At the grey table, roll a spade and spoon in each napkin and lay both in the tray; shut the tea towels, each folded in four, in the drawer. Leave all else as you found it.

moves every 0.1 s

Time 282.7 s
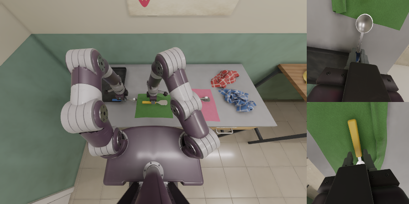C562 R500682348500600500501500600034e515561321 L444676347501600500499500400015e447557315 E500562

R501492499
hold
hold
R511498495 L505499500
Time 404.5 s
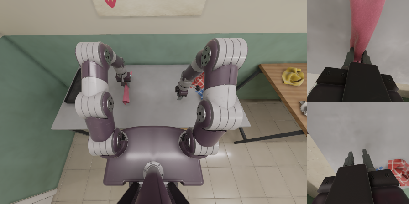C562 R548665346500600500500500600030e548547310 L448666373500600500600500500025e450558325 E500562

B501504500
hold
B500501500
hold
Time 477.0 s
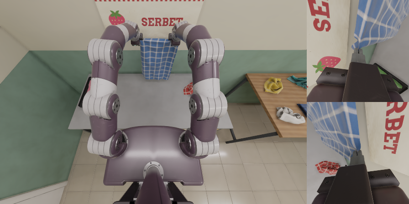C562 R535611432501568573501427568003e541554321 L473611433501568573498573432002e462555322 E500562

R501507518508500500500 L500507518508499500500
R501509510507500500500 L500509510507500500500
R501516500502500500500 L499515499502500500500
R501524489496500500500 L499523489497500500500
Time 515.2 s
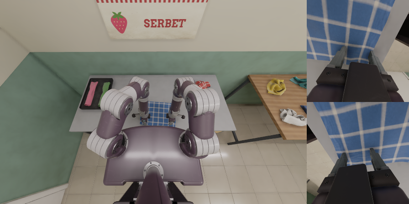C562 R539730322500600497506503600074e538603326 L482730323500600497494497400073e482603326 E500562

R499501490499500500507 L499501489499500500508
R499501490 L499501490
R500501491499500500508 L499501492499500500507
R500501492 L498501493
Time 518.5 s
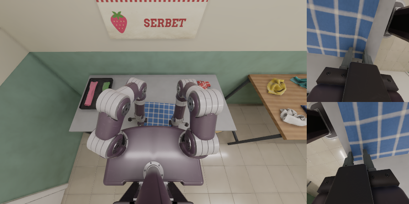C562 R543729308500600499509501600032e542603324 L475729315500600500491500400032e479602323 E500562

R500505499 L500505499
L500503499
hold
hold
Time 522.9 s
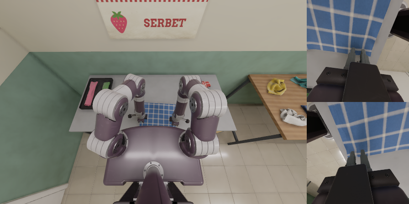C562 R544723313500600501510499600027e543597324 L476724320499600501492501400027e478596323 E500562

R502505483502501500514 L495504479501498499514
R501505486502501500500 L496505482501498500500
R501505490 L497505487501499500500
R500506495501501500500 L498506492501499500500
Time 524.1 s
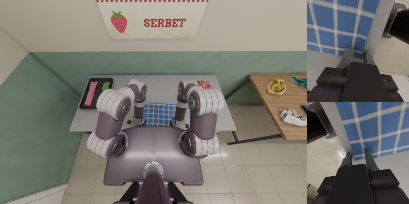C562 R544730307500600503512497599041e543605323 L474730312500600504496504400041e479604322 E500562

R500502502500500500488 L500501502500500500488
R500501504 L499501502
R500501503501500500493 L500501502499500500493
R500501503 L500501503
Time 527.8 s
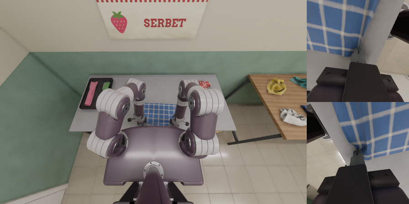C562 R545729312500600504512496599002e544604324 L474730317500600503496503400003e478603324 E500562

hold
hold
hold
hold
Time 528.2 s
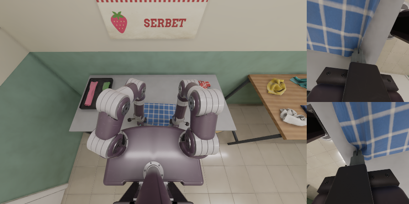C562 R545729312500600504512496599002e544604324 L474730317500600503496503400003e478603324 E500562

hold
hold
hold
hold
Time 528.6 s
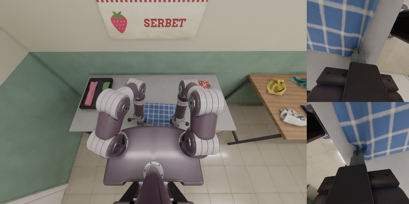C562 R545729312500600504512496599002e544604324 L474730317500600503496503400003e478603324 E500562

hold
hold
hold
hold
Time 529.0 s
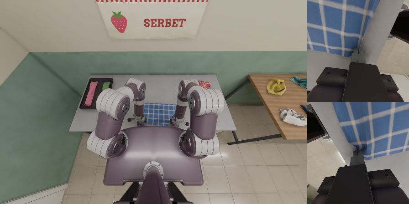C562 R545729312500600504512496599002e544604324 L474730317500600503496503400003e478603324 E500562

hold
hold
hold
hold
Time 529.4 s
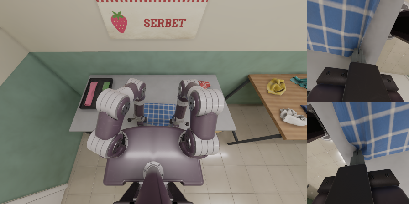C562 R545729312500600504512496599002e544604324 L474730317500600503496503400003e478603324 E500562

hold
hold
hold
hold
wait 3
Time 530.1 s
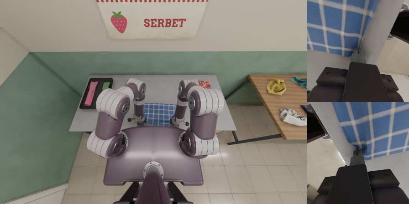C562 R545729312500600504512496599002e544604324 L474730317500600503496503400003e478603324 E500562

hold
hold
hold
hold
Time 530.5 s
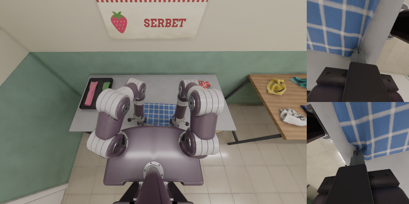C562 R545730312500600504512496599002e544604324 L474729317500600503496503400003e478603324 E500562

hold
hold
hold
hold
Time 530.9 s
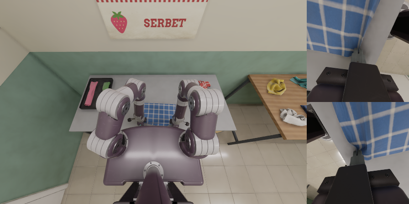C562 R545729312500600504512496599002e544604324 L474730317500600503496503400003e478603324 E500562

hold
hold
hold
hold
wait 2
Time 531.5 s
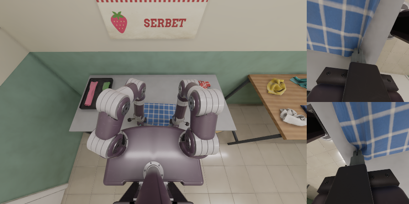C562 R545729312500600504512496599002e544604324 L474730317500600503496503400003e478603324 E500562

R501501501 L500500501
R501495507499499500500 L500494507500501500500
R501486514 L501485515499501500500
R501475522499499500500 L502476521498501500500
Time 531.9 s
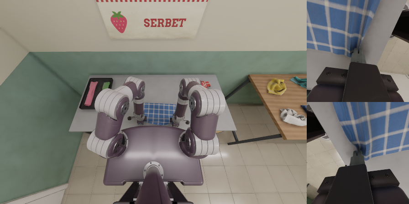C562 R545726315500600503511497599002e545600324 L474727320500600503495503400003e476600324 E500562

R502470527499499500500 L502470525499501500500
R502466530499499500500 L502466530499501500500
R502464532499499500500 L502464532499501500500
R502464533498499500500 L502464533499501500500
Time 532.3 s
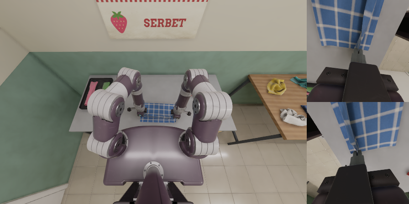C562 R546713328500600502509498600002e546585324 L476712333500600501493501400003e473585325 E500562

R502466532 L502466532499501500500
R502466532501499500500 L502467531500501500500
R502465531502499500500 L502467530502500500500
R502464531502499500500 L503465530503500500500
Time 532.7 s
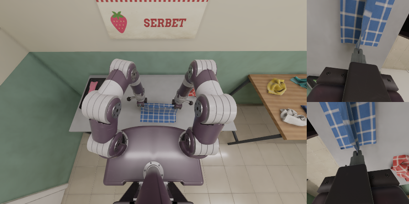C562 R547698342500600502508498600002e547573322 L477698347501600502492502400003e470574324 E500562

R502465531503500500500 L503465530503500499500
R502467530503500500500 L502467531502500499500
R502471529503500500500 L501471530502500499500
R502478527503500500500 L501479527503500500500
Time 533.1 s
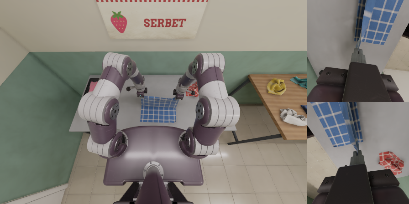C562 R548683356500600506508494599002e548564320 L478683361502600505492506400003e467566322 E500562

R502486525503500500500 L502486524503500500500
R502494522503500499500 L502493522503500499500
R502499520503500499500 L502499520503500499500
R501502519503500500500 L501503519503500500500
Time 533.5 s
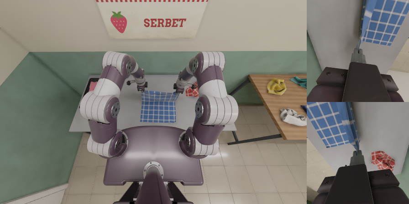C562 R549680366500600510508490599002e548565322 L479680372503600509492509401003e467568324 E500562

R501504517503500500500 L501504517503500500500
R501505513503500500500 L501505513503500499500
R501506507503500500500 L500506507503500499500
R500509498504500500500 L499509498504500499500
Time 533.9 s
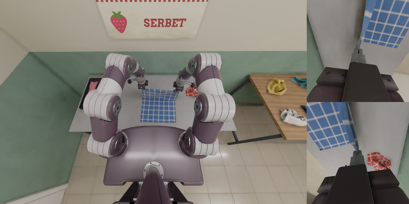C562 R550683372500599513508487599002e549568324 L479683377503599513492513401003e467571327 E500562

R499512490505500500500 L499513489504500499500
R498516481505500500500 L499517481505500499500
R497521473505500500500 L498521473505500498500
R497525468505500500500 L498524468504500498500
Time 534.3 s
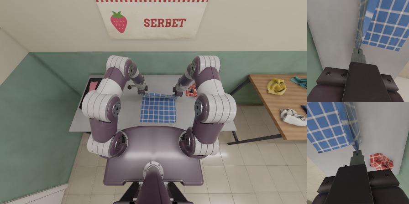C562 R549690365500598520508480598002e548571323 L479690370505598519493520402003e467573325 E500562

R497526466505500500500e499512505 L497525467504500499500e501513491
R498523469504500500500 L497523470504500499500
R498521473504500500500 L498521473504500499500
R498518478504500500500 L498518477504500498500
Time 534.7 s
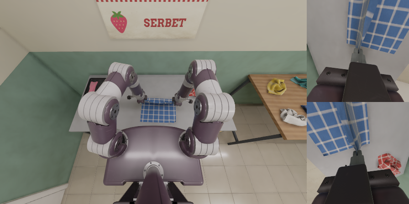C562 R548701352500596527508473596002e548577325 L478701357507597525493526404003e468579322 E500562

R498514483503500500500 L499514482
R498511486503500500500 L499511487503500499500
R499511487503500500500 L497511487503500500500
R499514484504500500500 L498514484504501499500
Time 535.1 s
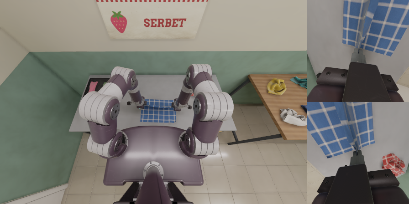C562 R548707346500595531508469595002e547582325 L477707351508595530493530405003e469583322 E500562

R498518479505500500500 L499518479505500498500
R498520477506500500500 L499520477505500497500
R498521477506500500500 L498521477505500497500
R498520479506500500500 L498520479506500498500
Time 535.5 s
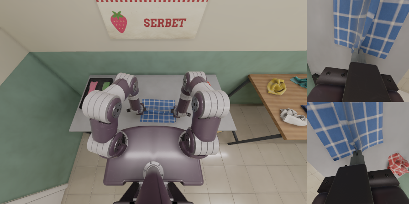C562 R547716337500592538508462592002e547594325 L476716342512593536494537407003e469593321 E500562

R498519480506500500500 L499518480506500498500
R499516482506500500500 L499516481505500498500
R499515482505500500500 L498515481505501498500
R498513483505499501500 L498513484505501498500
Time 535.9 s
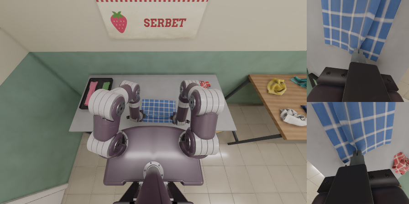C562 R546724329500589546508454589002e546607324 L476723334514589543495544410003e471604319 E500562

R498510486505499501500 L499511487504500498500
R499506491503500500500 L499507491503500498500
Le491500474
hold
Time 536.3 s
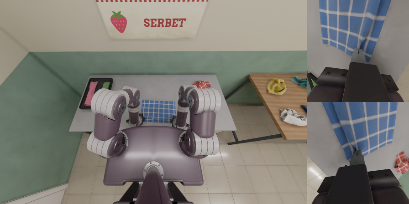C562 R546727325499587550508451587002e546613322 L475727330517586547496549413003e469608313 E500562

hold
hold
R500500500
R500500499501500500510 L500499499500500500510
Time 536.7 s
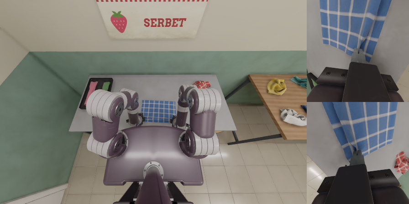C562 R546726325499587550508451587002e546612322 L475726330517587547496548413003e469608312 E500562

R500499499501500500508 L500499498500500500507
R500497498500500500506 L500498498500500500513e503499504
R500496498 L500497497e503499505
R500497496499500500500 L500496496499500500500
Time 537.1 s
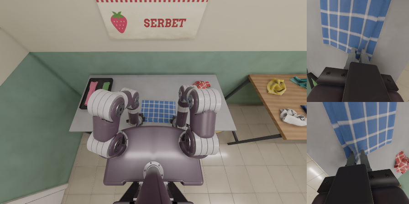C562 R546726325499587550508450586018e546613322 L476727330517587547496548412018e469608313 E500562

R500497490496500500500 L499497490496500501500
R500495485494500500500 L499496486494500501500
R499494483493500500500 L500494483494500501500
R499494483492500500503 L500493483492500502503
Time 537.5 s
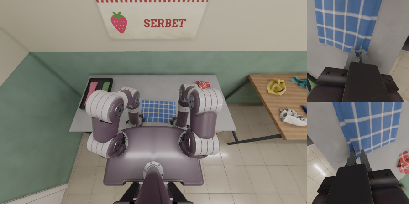C562 R546725319499590543508457590018e546609322 L475725324515590540495541409018e471605313 E500562

R500493486491500500500 L500492486491500503500
R500491489489500500500 L500491489490501503500
R500489491488500500500 L500490491489501503500
R500486495489500500500 L500486495489500504500
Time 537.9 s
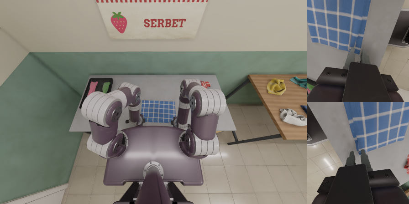C562 R546721314499596528508472596021e546601324 L475721320511596526493527404021e472597313 E500562

R499481499489500499500 L500481499489500504500
R499475502489500499506 L500475502490500504506
R500471505490500500500 L499471505490500504500
R500471507489500500503 L500470506490500504509
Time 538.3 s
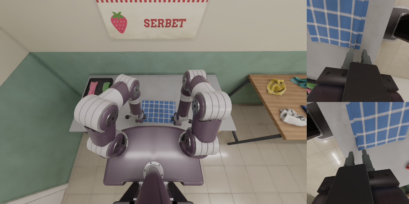C562 R546711315500599513508487599027e546586324 L475711320505599511492511401027e472584314 E500562

R500474507489500500500 L500474507490500504500
R500482505492500500500 L500482505492500504500
R500491502495500500500 L499491503
Le503498508
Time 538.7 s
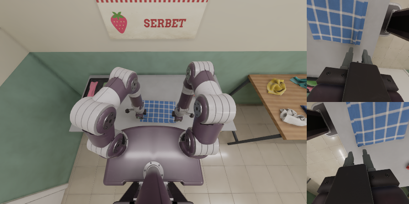C562 R546703317500600500508500600030e546576323 L475703323500600500492500400030e472576313 E500562

L500499499
Le503499508
Le503499508
Le503499509
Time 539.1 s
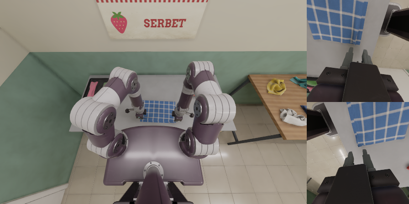C562 R546703318500600500508500600030e546576323 L475703323500600500492500400030e472576314 E500562

Le503499509
B500498500
B501493500
B502485500
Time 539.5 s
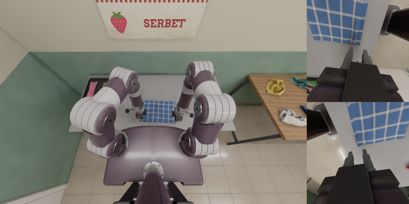C562 R547703318500600500508500600030e546576323 L476703323500600500492500400030e472576314 E500562

B502475500
B503467500
B504459500
B505453501
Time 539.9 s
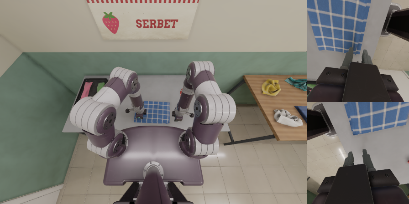C562 R546703318500600500508500600030e544576323 L476703323500600500492500400030e470576313 E500562

B505446501
B506441500
B506437500
B506434501
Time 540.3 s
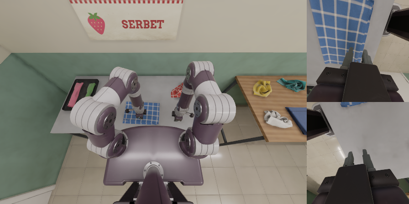C562 R546703318500600500508500600030e543576323 L476703323500600500492500400030e469576313 E500562

B507432501
B507432500
B507433500
B506434500
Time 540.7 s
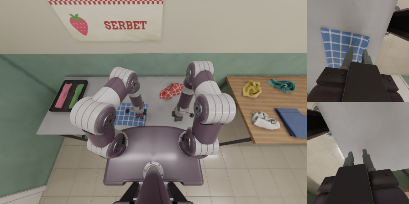C562 R546703318500600500508500600030e542576323 L475703323500600500492500400030e467576313 E500562

B506435501
B506440501
B506444500
B505450500
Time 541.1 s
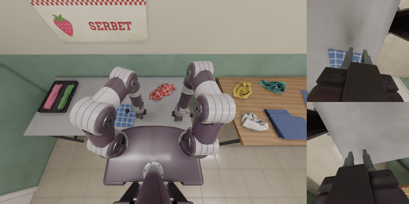C562 R545703318500600500508500600030e542576323 L475703323500600500492500400030e468576313 E500562

B504457500
B503464500
B503472500
B502480500
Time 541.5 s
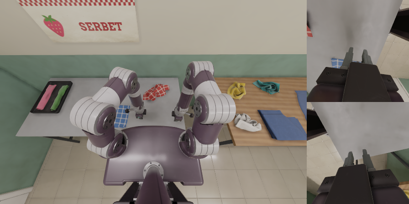C562 R545703318500600500508500600030e543576323 L474703323500600500492500400030e469576314 E500562

B501489500
hold
hold
hold
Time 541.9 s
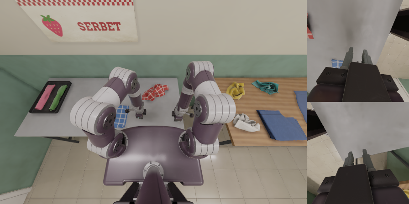C562 R546703318500600500508500600030e546576323 L475703323500600500492500400030e472576314 E500562

hold
hold
R499501508500497500500 L501501506
R495502517500494500503e498501501 L500503513500499500503e501503514
